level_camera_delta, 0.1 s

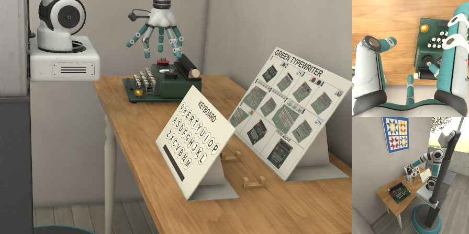R -32 379 1761, 0 100 1, 62 -1 78, 101, tips 0 -59 147, 109 -35 133, 34 47 147, -34 48 147, -113 -36 129. Base. Camera 580, 2 33 94, 100 -7 0

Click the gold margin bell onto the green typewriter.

R505500498499500500509t500496500i502499498m502503500r498503500l500500500 B500500500
